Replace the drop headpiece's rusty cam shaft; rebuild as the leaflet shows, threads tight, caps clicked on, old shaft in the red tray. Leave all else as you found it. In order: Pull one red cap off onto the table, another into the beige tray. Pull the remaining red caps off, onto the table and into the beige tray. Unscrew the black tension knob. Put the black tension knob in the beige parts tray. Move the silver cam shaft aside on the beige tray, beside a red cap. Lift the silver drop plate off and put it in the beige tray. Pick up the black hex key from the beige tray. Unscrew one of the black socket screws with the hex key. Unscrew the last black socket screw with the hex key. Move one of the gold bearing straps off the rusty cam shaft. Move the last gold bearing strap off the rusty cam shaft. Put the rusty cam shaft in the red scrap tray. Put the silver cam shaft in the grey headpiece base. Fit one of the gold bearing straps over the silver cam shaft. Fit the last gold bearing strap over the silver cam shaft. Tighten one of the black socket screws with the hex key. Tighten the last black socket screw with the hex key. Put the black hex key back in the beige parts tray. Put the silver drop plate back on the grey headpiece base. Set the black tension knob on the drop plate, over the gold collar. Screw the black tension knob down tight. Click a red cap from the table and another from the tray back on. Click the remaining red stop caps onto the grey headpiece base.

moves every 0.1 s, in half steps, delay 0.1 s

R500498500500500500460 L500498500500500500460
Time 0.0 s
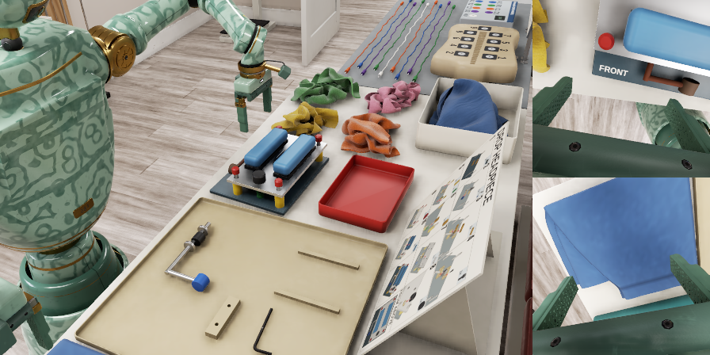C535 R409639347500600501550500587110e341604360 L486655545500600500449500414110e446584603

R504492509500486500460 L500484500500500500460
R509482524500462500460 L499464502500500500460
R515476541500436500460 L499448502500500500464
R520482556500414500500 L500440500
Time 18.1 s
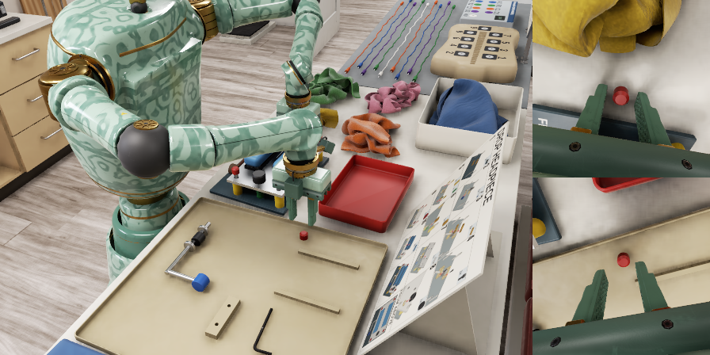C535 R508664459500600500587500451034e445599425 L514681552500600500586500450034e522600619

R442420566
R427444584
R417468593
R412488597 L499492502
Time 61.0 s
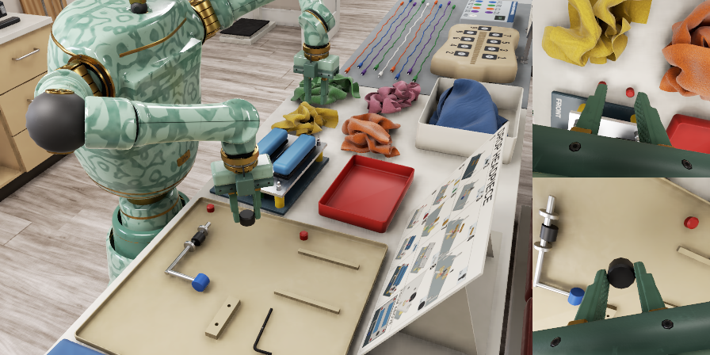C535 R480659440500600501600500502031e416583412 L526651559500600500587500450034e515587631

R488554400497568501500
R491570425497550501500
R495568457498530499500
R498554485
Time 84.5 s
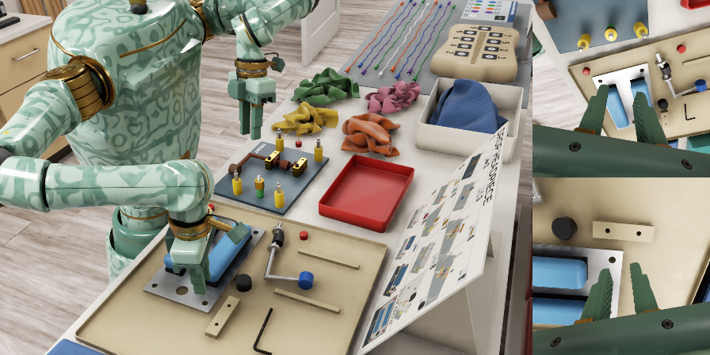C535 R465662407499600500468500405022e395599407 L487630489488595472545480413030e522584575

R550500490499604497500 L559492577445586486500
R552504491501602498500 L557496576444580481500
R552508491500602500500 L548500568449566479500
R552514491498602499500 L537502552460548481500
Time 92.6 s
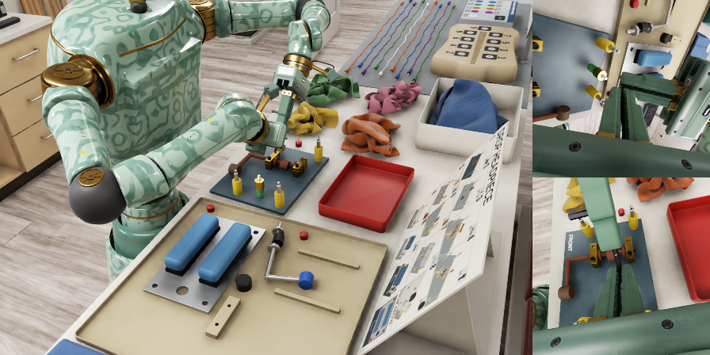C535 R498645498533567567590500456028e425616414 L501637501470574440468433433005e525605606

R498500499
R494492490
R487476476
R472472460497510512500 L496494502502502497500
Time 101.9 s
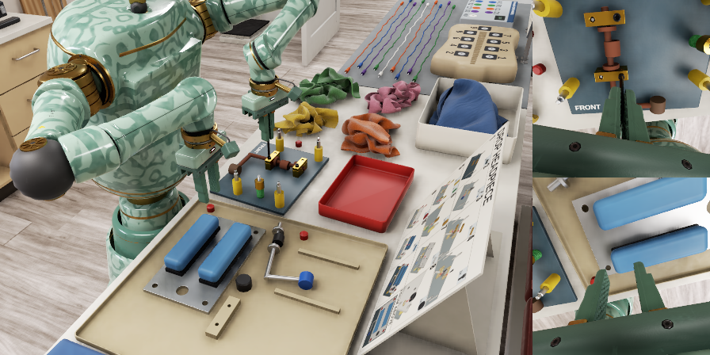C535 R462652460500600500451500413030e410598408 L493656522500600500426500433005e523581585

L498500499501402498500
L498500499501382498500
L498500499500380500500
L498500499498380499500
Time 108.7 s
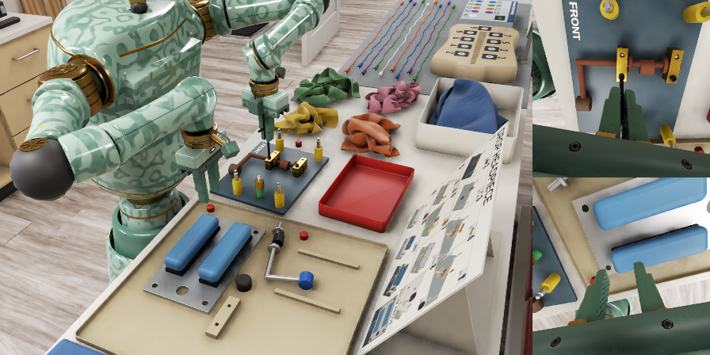C535 R462652460500600500451500413030e410598408 L493656521500600500588500452005e525592585

L500500500499380497500
L500500500499380497500
L499500502498380499500
L499500502498380499500
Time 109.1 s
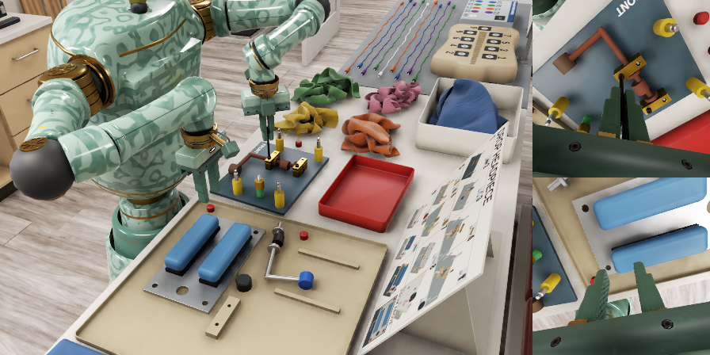C535 R462652460500600500451500413030e410598408 L493656521501600500593499538005e526598586

L499500502500382500500
L500500500500380500500
L499500502500380500500
L499500502500378500500e498542499
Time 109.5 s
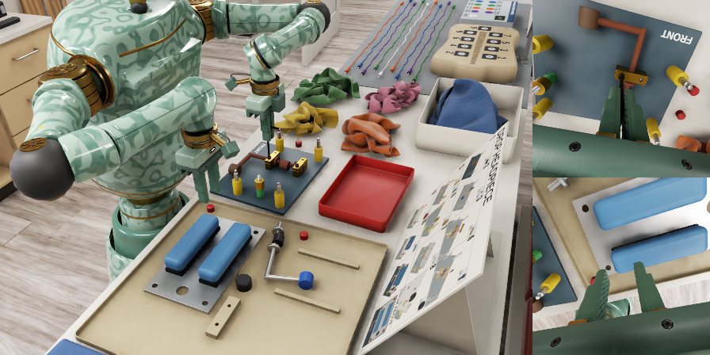C535 R462652460500600500451500413030e410598408 L493656522500600500530500595005e526605586

L497500501500380500500
L497500501500380500500
L497500501500382500500
L497498501500380500500
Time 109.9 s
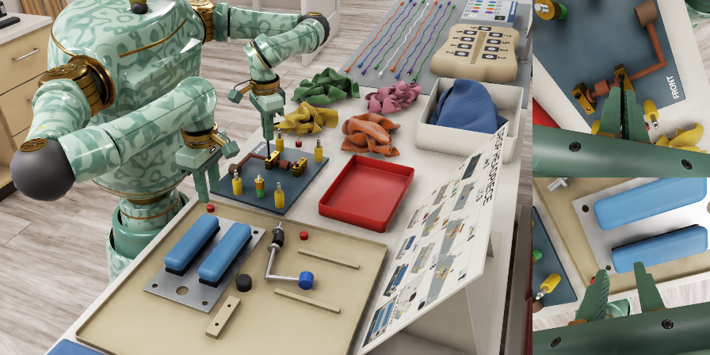C535 R462652460500600500451500413030e410598408 L493656522501600500445500583005e525613586

L497498501500380500500
L496498500500388500500
L497494501500428500500
L497490501499482502500
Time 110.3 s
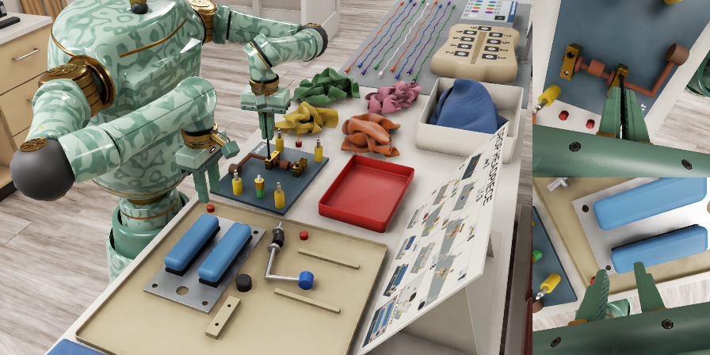C535 R462652460500600500451500413030e410598408 L493656522501600501403500524005e524619584

L498492499499546502500
L500496500500594500500
L500498500500616500500e505468503
L500498500499620502500
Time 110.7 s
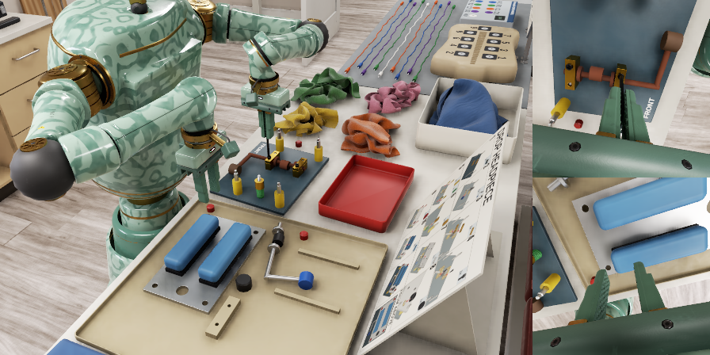C535 R462652460500600500451500413030e410598408 L493655522500600500430500572005e525613585

L500500500499620502500
L500500500499620502500
L500498500499618502500
L500498500499618502500
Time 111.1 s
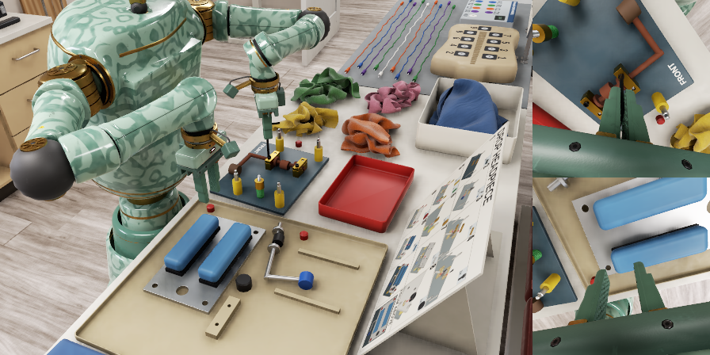C535 R462652460500600500451500413030e410598408 L493655522500600500512500599005e526606586

L498498499500618500500
L498498499500618500500
L498498499499620502500
L497498501501620503500
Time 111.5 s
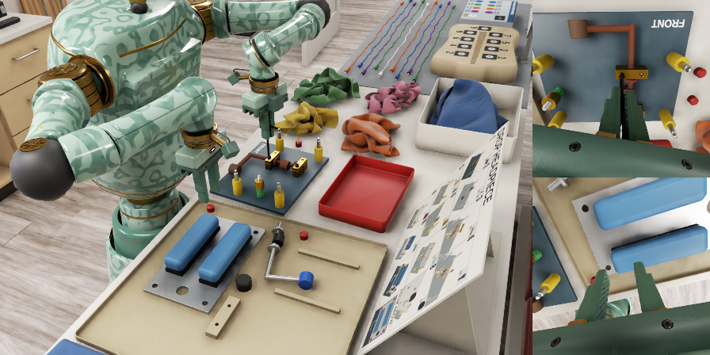C535 R462652460500600500451500413030e410598408 L493655521500600500584500554005e526598586

L499500502501620503500
L497500501499620502500e497476498
L497498501499620502500
L499498502499618502500
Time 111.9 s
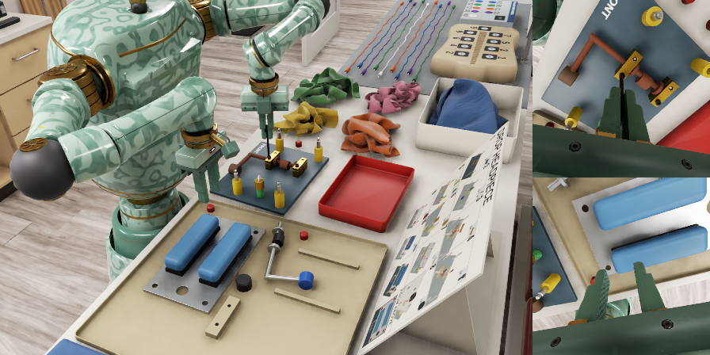C535 R462652460500600500451500413030e410598408 L493655521500600500595500470005e525592585

L499498502499620502500
L499498502500620500500
L499498502502620501500
L499498502501618503500
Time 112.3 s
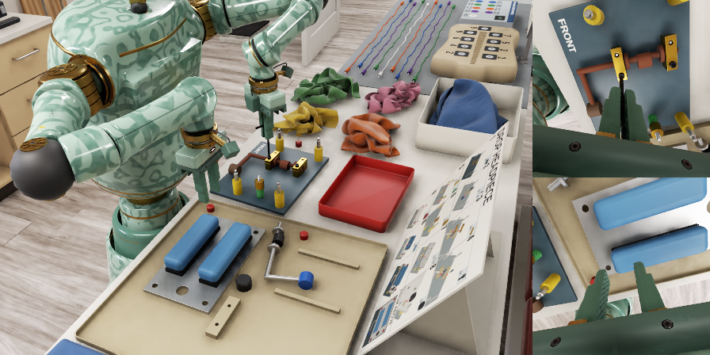C535 R462652460500600500451500413030e410598408 L492655522500600500536500407005e524586585

L499498502501618503500
L501500503499618502500
L499500502499620502500
L499498502500612500500
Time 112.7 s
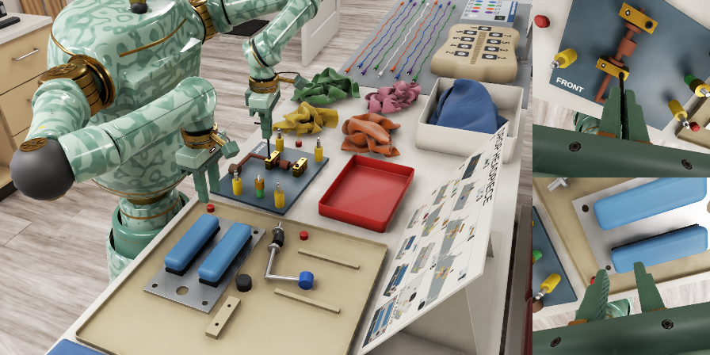C535 R462652460500600500451500413030e410598408 L492655522500600500451500413005e523582585

L499498502500570500500
L499500502502526501500
L500502500
L500502500500500500500
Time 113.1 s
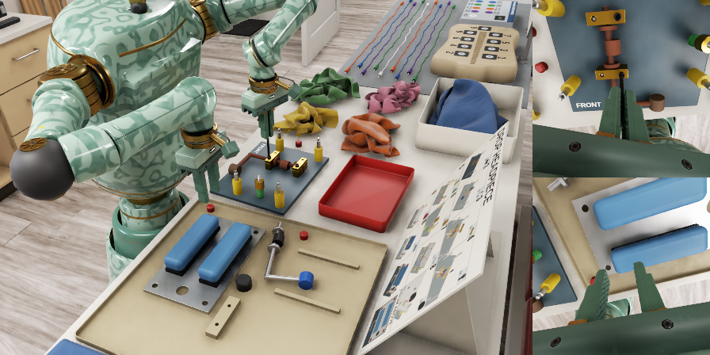C535 R462652460500600500451500413030e410598408 L493655522500600501426500433005e523581584

L500504500
L499506502
hold
hold
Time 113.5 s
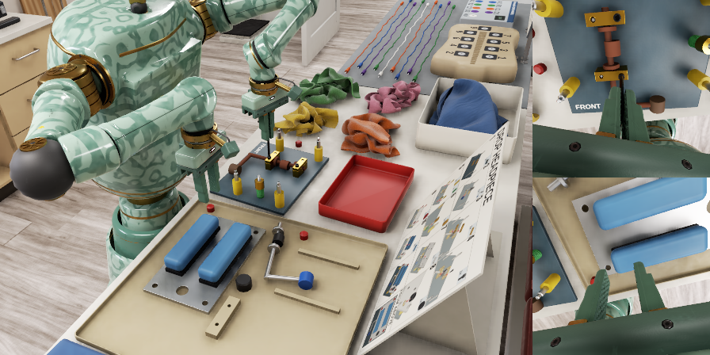C535 R462652460500600500451500413030e410598408 L493656522500600500426500433005e523581585

hold
L498498499501452498500
L498498499501402498500
L498500499501380498500e508528502
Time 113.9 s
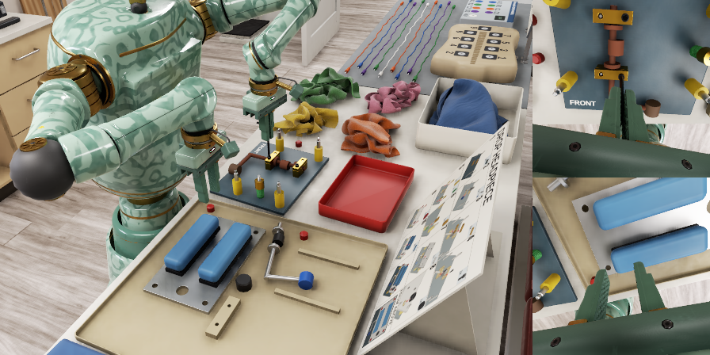C535 R462652460500600500451500413030e410598408 L492656522501600501453501411005e523583584

L498500499498380499500
L498500499498382499500
L498500499498380499500
L500500500500380500500
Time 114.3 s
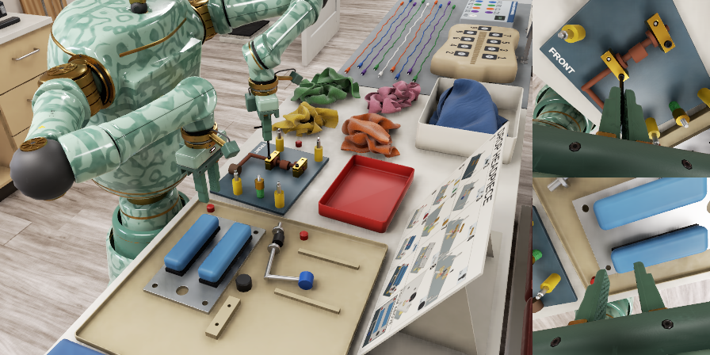C535 R462652460500600500451500413030e410598408 L492656522501600500539500408005e525588585

L500500500500380500500
L500500500498380499500
L500500500499380497500
L500498500501380498500
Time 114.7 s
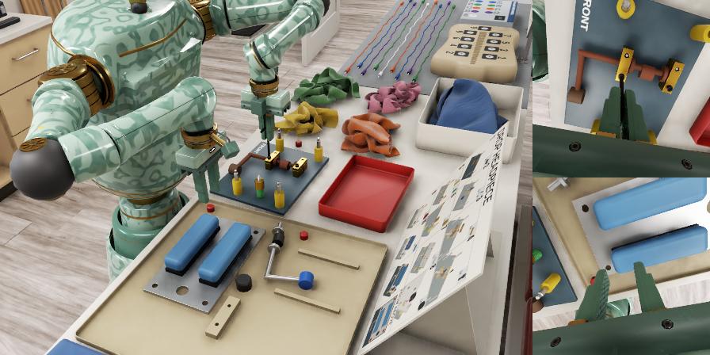C535 R462652460500600500451500413030e410598408 L493656521500600500596500472005e525594586

L500498500501380498500
L500500500498380499500
L500500500498380499500
L500500500500380500500
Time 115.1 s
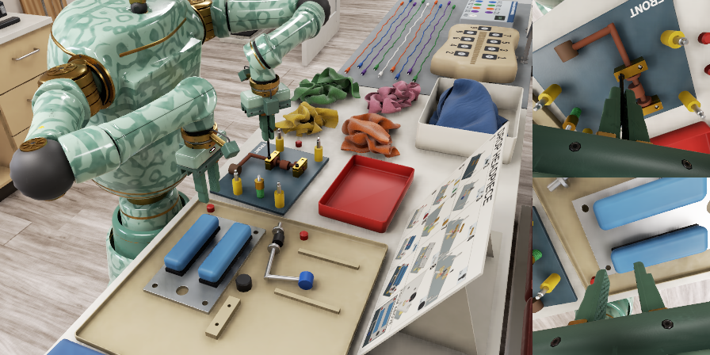C535 R462652460500600500451500413030e410598408 L493656522500600500582500557005e526600586

L500500500501380498500
L499500502501380498500
L497500501499380497500e498542499
L497498501498380499500
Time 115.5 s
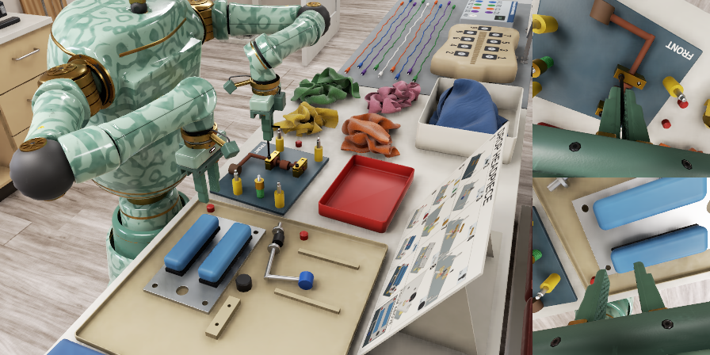C535 R462652460500600500451500413030e410598408 L493656522501600501508499600005e526607586

L497498501498380499500
L497500501500380500500
L497500501500380500500
L497500501500382500500
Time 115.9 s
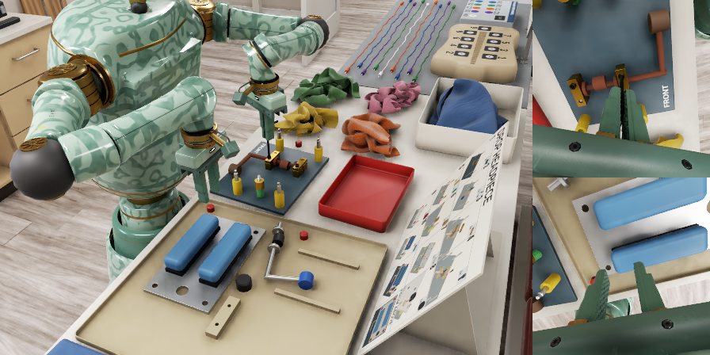C535 R462652460500600500451500413030e410598408 L493656522501600501428500569005e525615585

L497498501498388499500
L498494499497428501500
L498490499499482502500
L498492499499546502500
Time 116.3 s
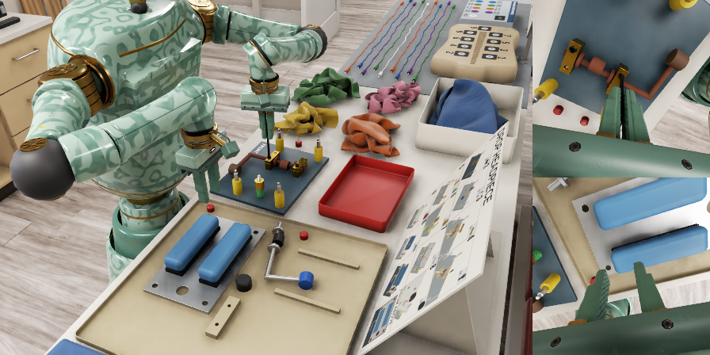C535 R462652460500600500451500413030e410598408 L493655522500600500403500524005e524619585

L500496500500594500500
L500498500500616500500
L500498500499620502500
L500500500501618503500e503470502
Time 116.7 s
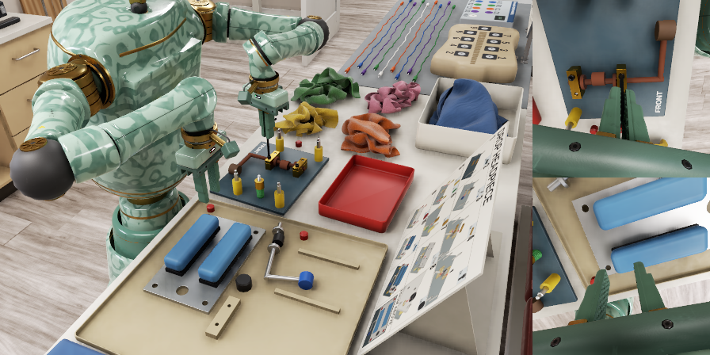C535 R462652460500600500451500413030e410598408 L493654522500600500448500585005e525611585

L500500500499620502500
L498498499499620502500
L498498499500618500500
L498498499500620500500
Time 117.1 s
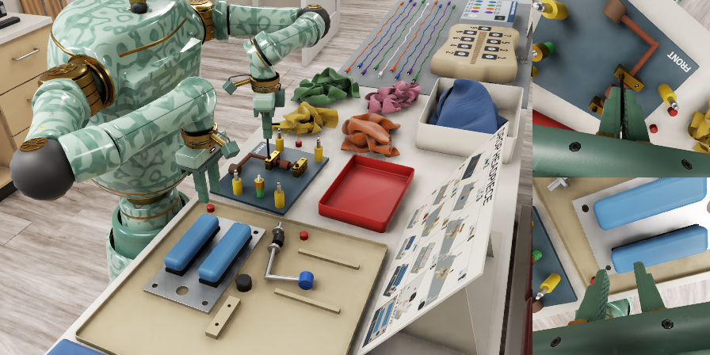C535 R462652460500600500451500413030e410598408 L493654521500600500533500595005e526604586

L500498500499620502500
L499498502499618502500
L497498501499618502500
L497498501501620503500
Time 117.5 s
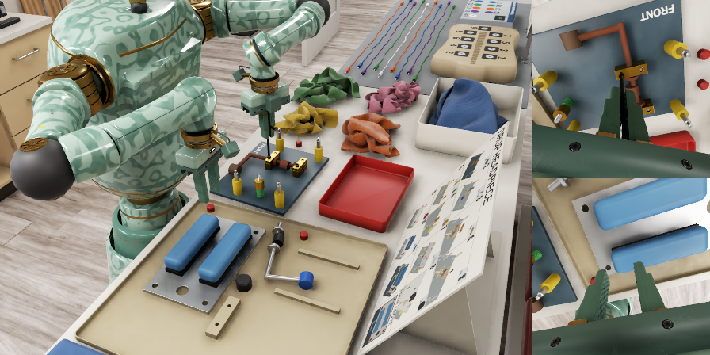C535 R462652460500600500451500413030e410598408 L493654521500600500594500535005e526597586

L498498499501620503500
L499500502499618502500e497480498
L499500502499620502500
L499498502499620502500
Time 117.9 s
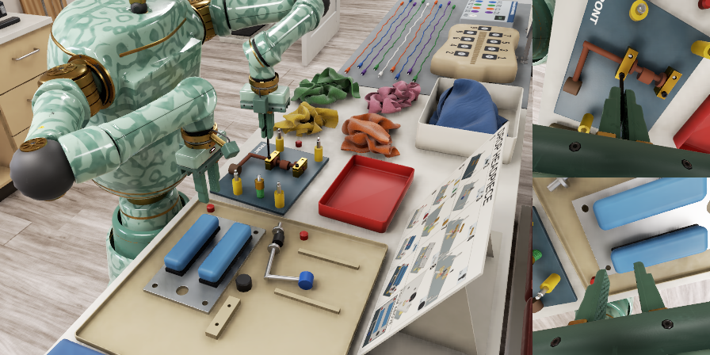C535 R462652460500600500451500413030e410598408 L493655521500600500586500449005e525591585

L499498502499618502500
L499498502499618502500
L499498502502620501500
L499498502502620501500
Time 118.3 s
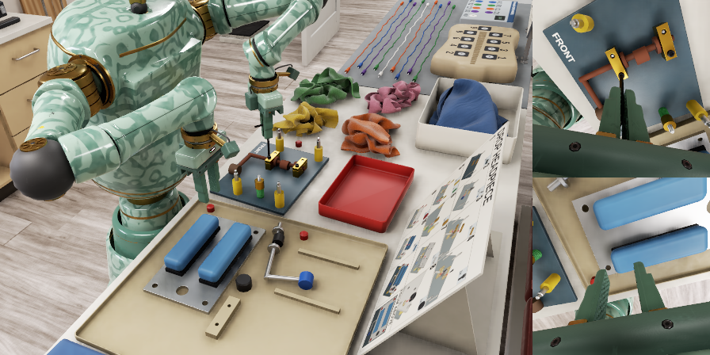C535 R462652460500600500451500413030e410598408 L493654522500600500516500401005e524586585

L499500502499620502500
L499500502499620502500
L501498503500612500500
L499498502502570501500
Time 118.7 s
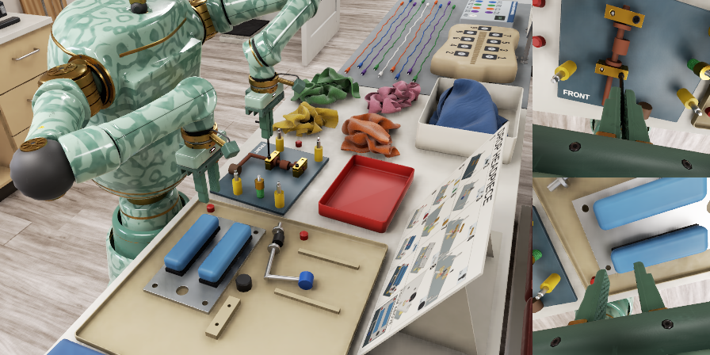C535 R462652460500600500451500413030e410598408 L493654522500600500435500424005e523581585

L500500500502526501500
L500502500500504500500
hold
L499504502
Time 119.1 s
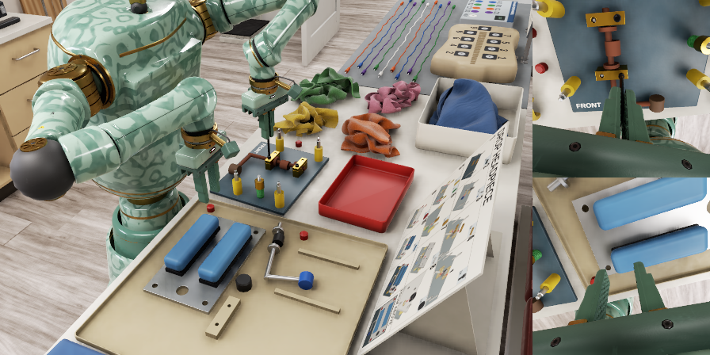C535 R462652460500600500451500413030e410598408 L493655522500600500426500432005e523581585

L499506502
hold
L500500500500502500500
hold
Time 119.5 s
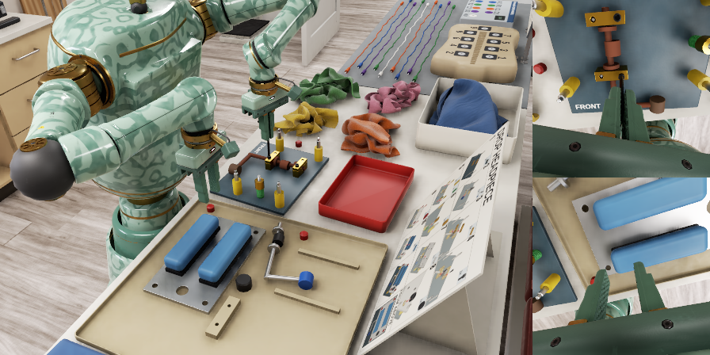C535 R462652460500600500451500413030e410598408 L493656522500600500426500433005e523582585

hold
L498500499501450498500
L498500499501402498500
L498500499499384497500
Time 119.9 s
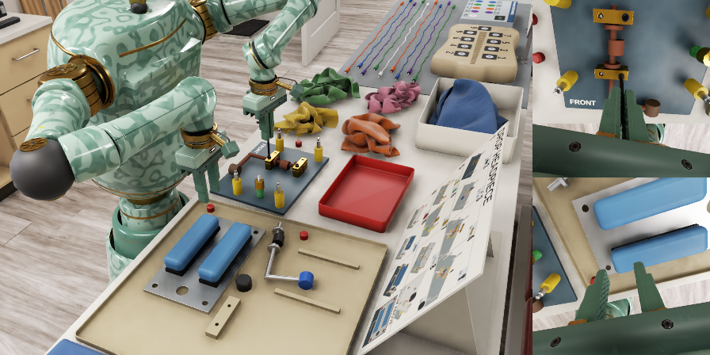C535 R462652460500600500451500413030e410598408 L492656522500600501454501411005e523583584

L500500500498382499500
L500500500498380499500
L500500500499380497500
L498500499499382497500e507530504
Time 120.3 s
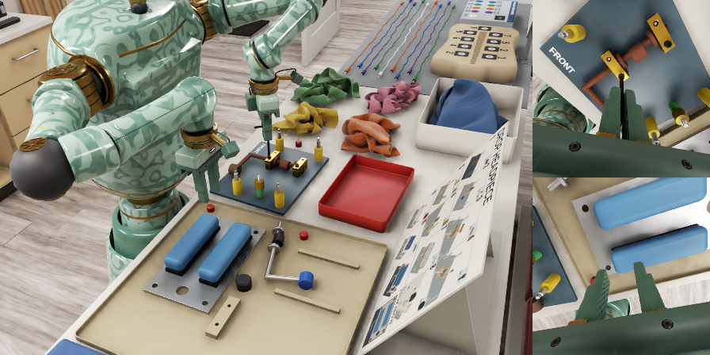C535 R462652460500600500451500413030e410598408 L493656522500600500538500408005e525588585

L500500500499382497500
L500500500500382500500
L500500500500382500500
L500500500499382497500
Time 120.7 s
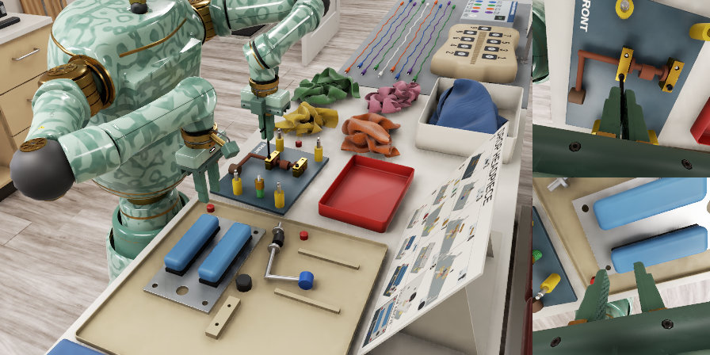C535 R462652460500600500451500413030e410598408 L493656521500600500596500470005e526594585

L500500500499382497500
L500500500500382500500
L500500500500380500500
L500500500499380497500
